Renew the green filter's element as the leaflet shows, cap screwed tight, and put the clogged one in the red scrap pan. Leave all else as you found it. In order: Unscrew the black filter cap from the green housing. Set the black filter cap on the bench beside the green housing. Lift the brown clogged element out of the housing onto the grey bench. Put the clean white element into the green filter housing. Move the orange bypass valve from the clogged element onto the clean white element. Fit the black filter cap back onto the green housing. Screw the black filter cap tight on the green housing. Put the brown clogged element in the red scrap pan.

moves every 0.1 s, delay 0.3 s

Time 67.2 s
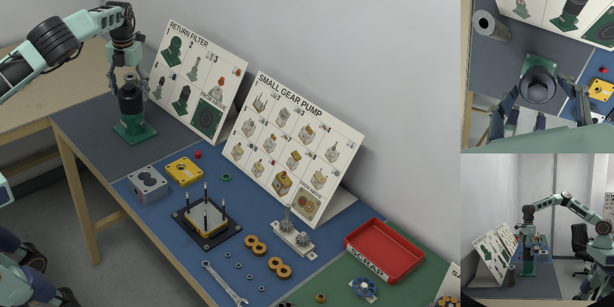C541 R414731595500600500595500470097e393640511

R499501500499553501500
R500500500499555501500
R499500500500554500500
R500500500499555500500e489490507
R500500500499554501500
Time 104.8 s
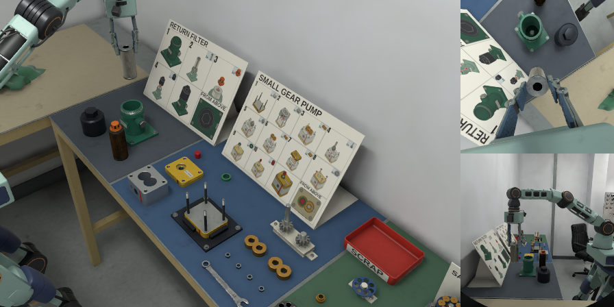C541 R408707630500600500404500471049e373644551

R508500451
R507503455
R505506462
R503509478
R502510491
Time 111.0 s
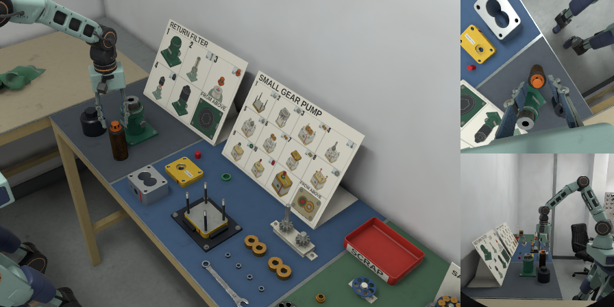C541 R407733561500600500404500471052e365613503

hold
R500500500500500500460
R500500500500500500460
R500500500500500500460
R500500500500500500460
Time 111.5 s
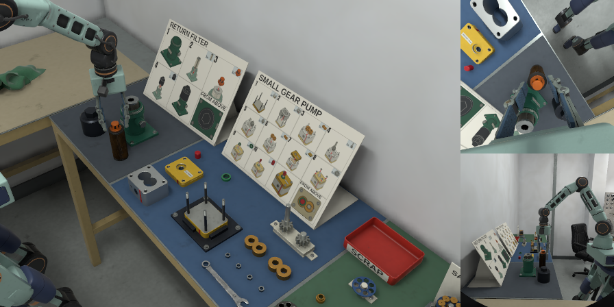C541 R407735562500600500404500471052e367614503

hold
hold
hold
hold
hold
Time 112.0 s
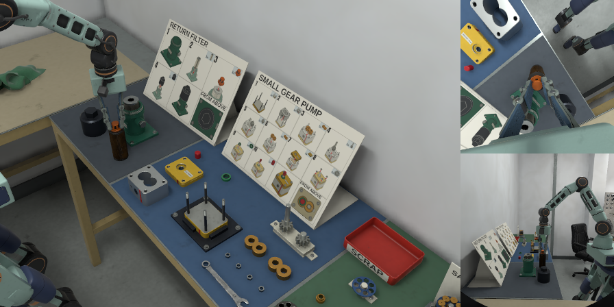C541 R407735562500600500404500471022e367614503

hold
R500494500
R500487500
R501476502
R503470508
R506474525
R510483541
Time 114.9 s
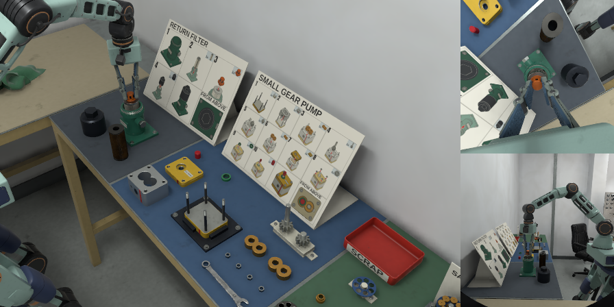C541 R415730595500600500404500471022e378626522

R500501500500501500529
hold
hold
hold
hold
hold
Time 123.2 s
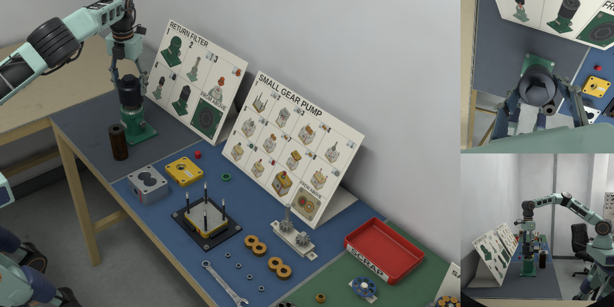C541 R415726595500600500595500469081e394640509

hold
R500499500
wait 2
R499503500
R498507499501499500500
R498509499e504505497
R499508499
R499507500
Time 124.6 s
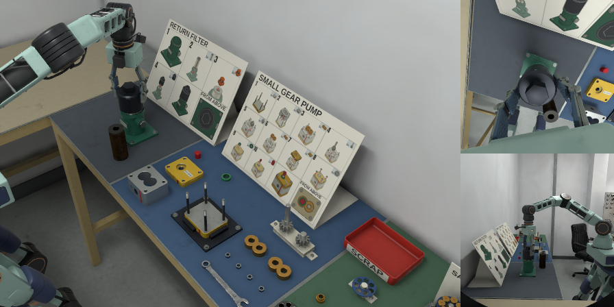C541 R414732594500600500596500471081e396644509

R500501500499546500500
R500501500499554501500e490488507
R500501500499555501500
R500501500499554501500
R500501500499554501500
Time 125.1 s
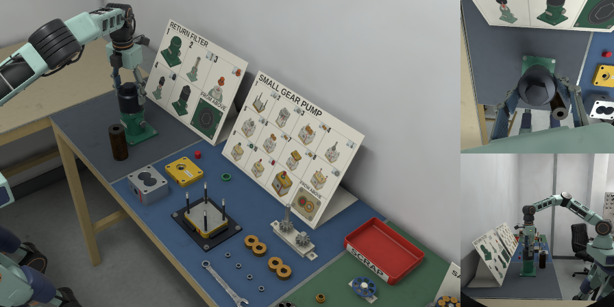C541 R414732594500600501581500441081e394641510

R500501500499554501500e491491508
R499501500499554501500
R499501500499555501500
R499501501499555501500
R499501501498554501500
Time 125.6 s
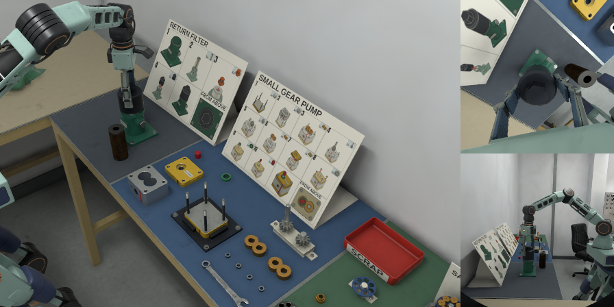C541 R414732594500600501491501400081e388634514

R499501501498555502500
R499501501498554502500e492496511
R499501501498554503500
R499501501499554503500
R499501501499555503500
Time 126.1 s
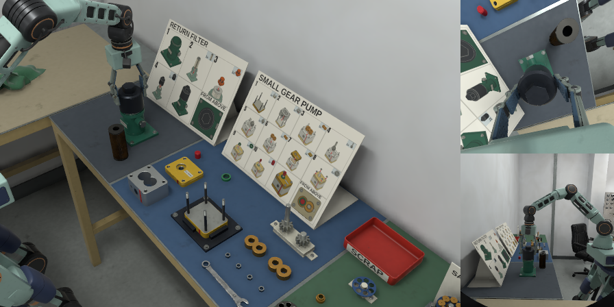C541 R414732594502600501410502457081e380628519

R500501501500554503500
R500501500500554502500
R500501500501555502500
R500501500501554502500e494499506
R500501500501554502500
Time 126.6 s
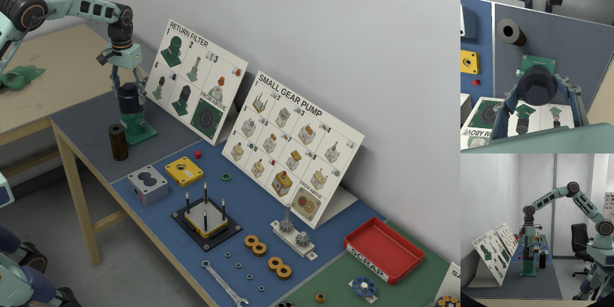C541 R414732594502600499416502554081e374625526

R500501500501555501500
R500501500500554501500
R500501499500554500500
R500501499500555500500
R500501499499555500500e492499508
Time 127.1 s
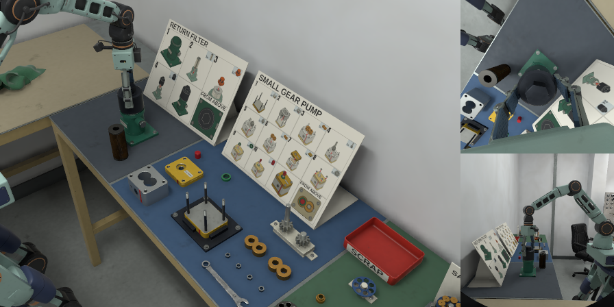C541 R414732594500600499503501600081e368623531

R500501499499555500500
R499501499498554500500
R499501499498554501500
R499501499498554501500
R499500498498555501500
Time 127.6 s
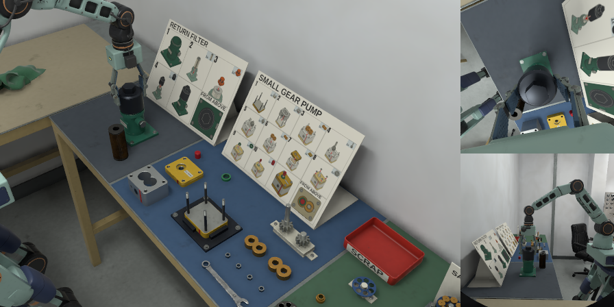C541 R414731595500600501587499549081e363622535

R499500498499551501500
R499500498499532501500
hold
hold
hold
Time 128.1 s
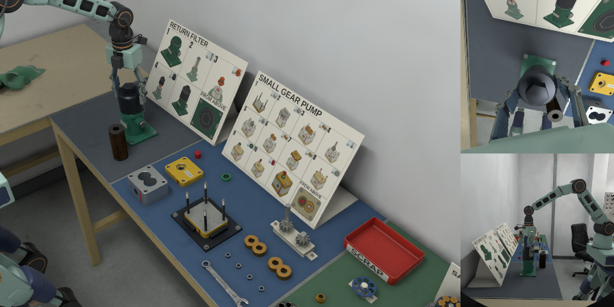C541 R414731595501600501588499453081e357622541

R499501498499500501516
hold
R499501499500499501500
hold
hold
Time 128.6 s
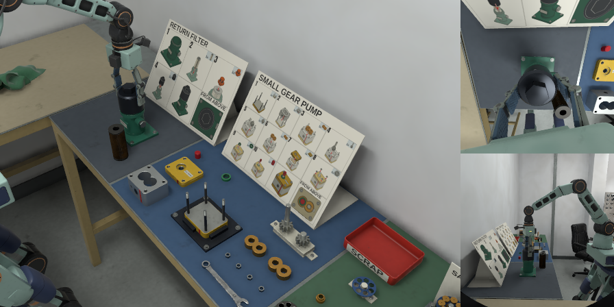C541 R414731594501600500582499443084e356622542

hold
R500500500500487500500e506500496
R500500500500466500500
R501500500501451500500
R500500500501446500500
R500500500501445500500
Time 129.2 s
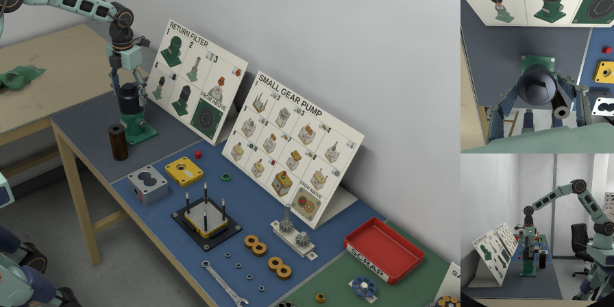C541 R414732594500600500587500450097e357623541

R500500500501445500500
R500500500500446500500
R500500500500445500500
R500500501501445500500e513502488
R500500500501446500500
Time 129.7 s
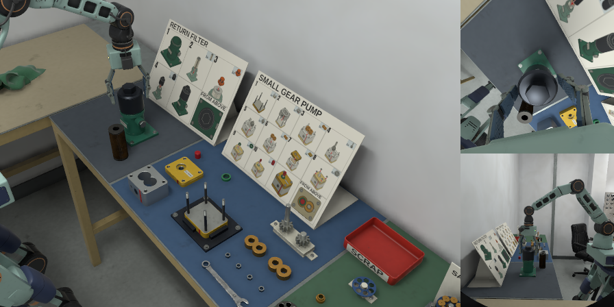C541 R414732594500600500590500544097e362622536

R500500500501446500500
R500500501501446500500
R500500500501446500500
R500500500501446500500
R500500500500446500500
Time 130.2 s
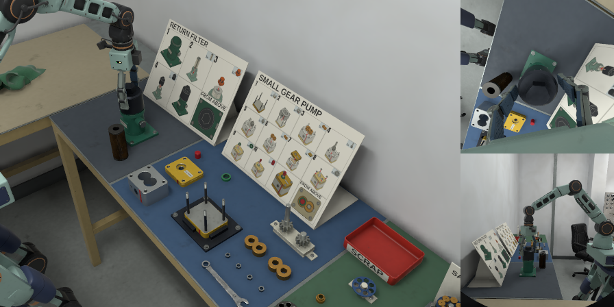C541 R414732594500600500508500600097e368623530

R501500500500446500500
R500500500501446500500e514506488
R500500500501446500500
R500500500501446500500
R500500501501446500500
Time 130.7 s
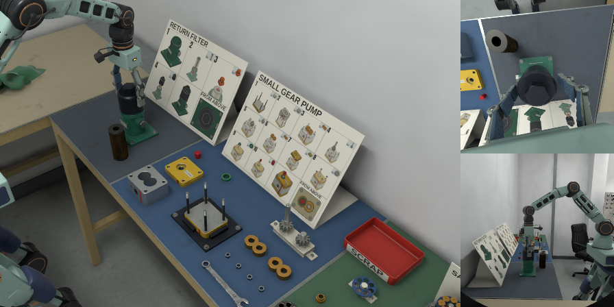C541 R414732594500600500419500559097e374625526

R500500500501446499500
R500500500501446499500
R500501500501446500500e514510489
R501500500501446500500
R501500500501446499500
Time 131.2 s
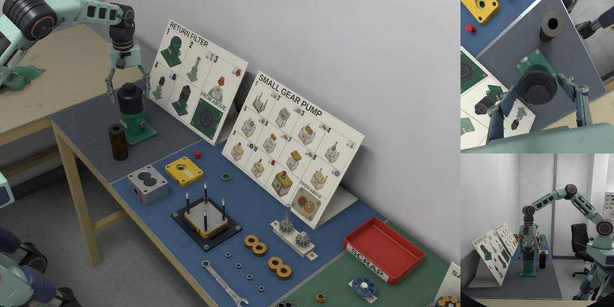C541 R414732594500600500408500461097e380629520

R500500500501445499500
R500500500500445499500e513513491
R501500500500446499500
R500500500501446500500
R500500500501445500500
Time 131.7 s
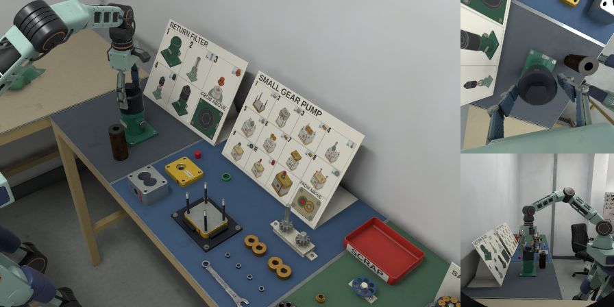C541 R414733594500600500486500401097e387634515

R500501500501446499500
R500500500501446499500e511514493
R500500500500458499500
R501500500500480500500
R500500500500495500500
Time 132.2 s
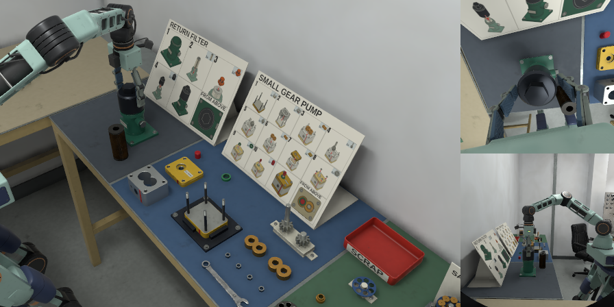C541 R414733594500600500577500436097e394641511

hold
hold
R499500500500500500460
R499500501500500500460
R500500500500500500460
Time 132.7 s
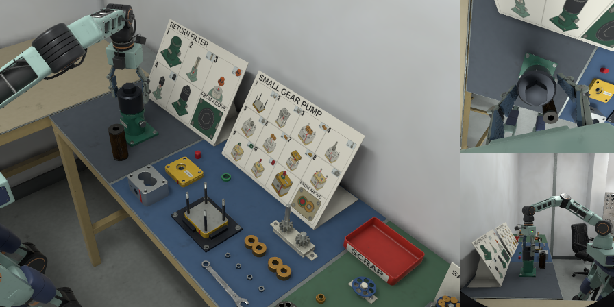C541 R414733594500600500596500470097e396644509

R500501500500500500460
R501501500500500500460
R501501500500500500490
R501501500500512500490
R500501500500534501490
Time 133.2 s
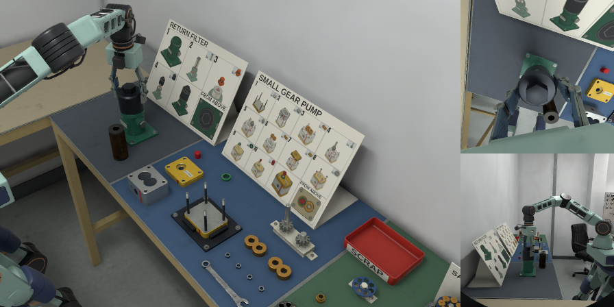C541 R414733594500600500596500471081e396644509

R500501500499550501500e492489505
R500501500499554501500
R500501500499554501500
R500501500500555501500
R499501500500554501500e490490507
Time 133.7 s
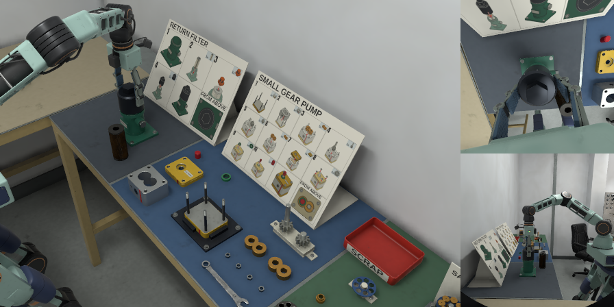C541 R414733594501600500567500426081e393640511

R499501500499554501500
R499501500499554501500
R499501501499555501500
R499501501499554501500
R499501501499554501500e490493510
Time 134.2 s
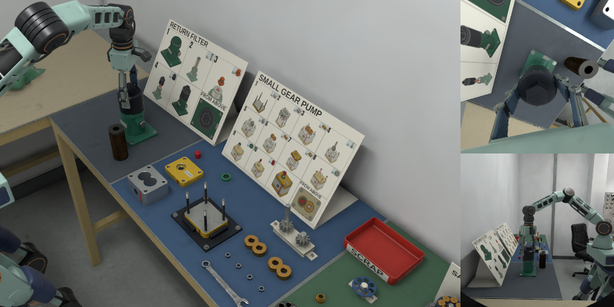C541 R414733594500600500471501404081e387634515

R499501501498554502500
R499501501498554502500
R499501501498555502500
R499501501499554503500
R499501501500555503500
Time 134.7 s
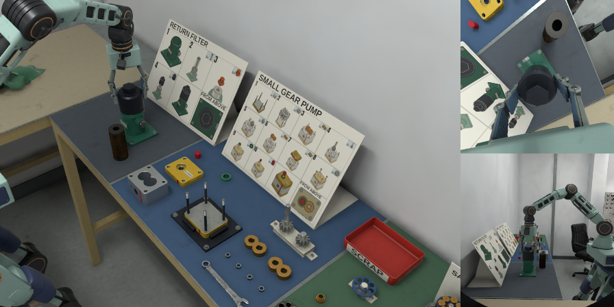C541 R414732594502600501403502476081e380628519

R500501501500554502500e494499508
R500501501500555502500
R500501500500555502500
R500501500501555502500
R500501500501555501500
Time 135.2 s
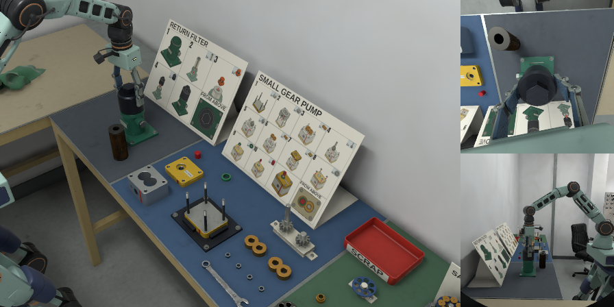C541 R414732594502600499429502570081e373625526

R500501500500554501500
R500501500500554501500
R500501499500554500500
R500501499499554500500e492498507
R500501499499554500500
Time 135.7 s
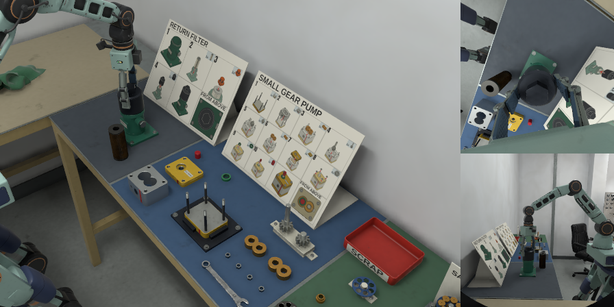C541 R414732595500600500524500597081e368623531

R500501499499555500500
R500501499498555500500
R499501498498554501500
R499501498498555501500
R499501498498554501500
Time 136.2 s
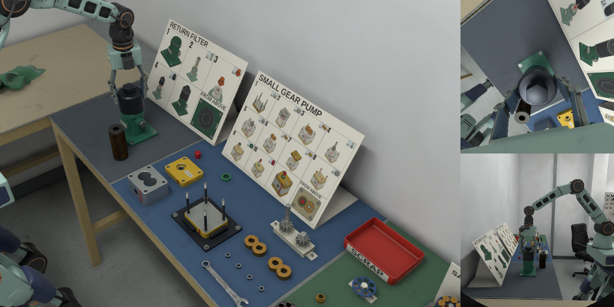C541 R414732595501600501595499530081e362622536

R499501498499542501500e497503506
R499501498499521501500
hold
hold
R499501498499499501516
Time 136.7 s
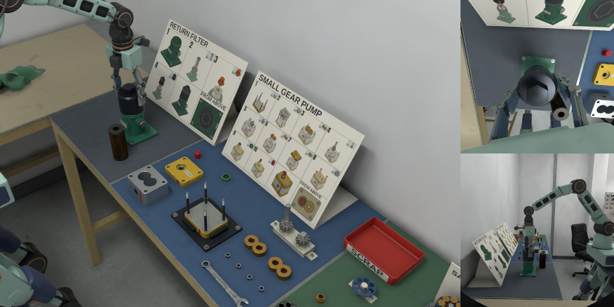C541 R414732595501600501583499445081e357622541

hold
hold
R500499501500500501500
R500499501500496501500
R500500500501477500500
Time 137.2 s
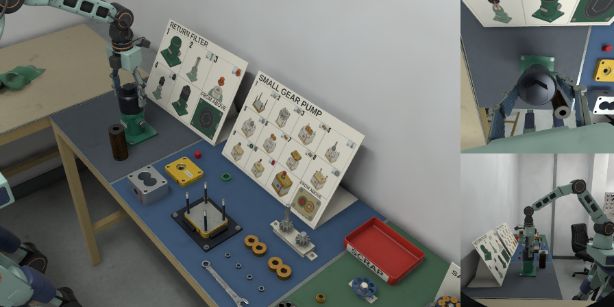C541 R414732594501600500583499444097e357623541

R500500500501458500500
R500500500501449500500
R500500500501447500500
R500500500501447500500
R500500500501446500500
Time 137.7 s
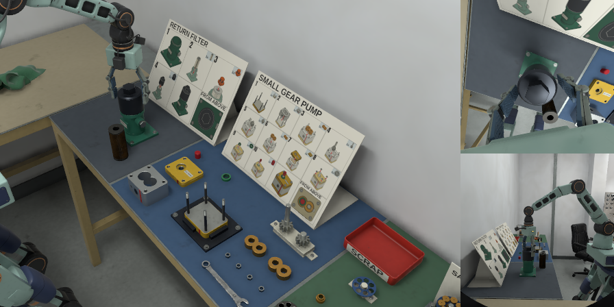C541 R414732594500600500599500483097e359623539

R500501500501446500500
R500500500501447500500
R500500500501447500500e512501489
R500500500501446500500
R500500500501447500500
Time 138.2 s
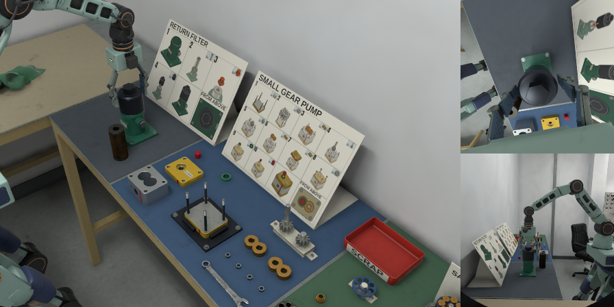C541 R414732594500600500568500574097e364623535

R500500501501448500500
R500500501501447499500
R501500500501447499500
R500500500500447500500e513505489
R500500500500446500500
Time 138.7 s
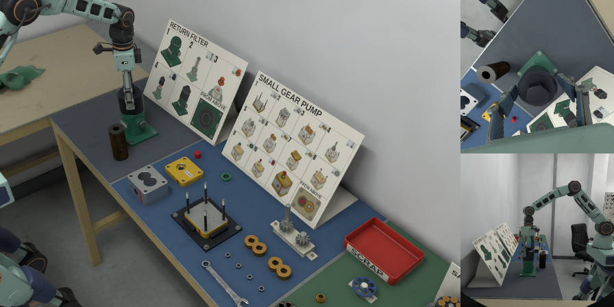C541 R414732594500600500474500596097e370624529

R500500500501446500500
R500500500501447500500
R500500500501448500500
R500501500501447500500
R500500500501447499500
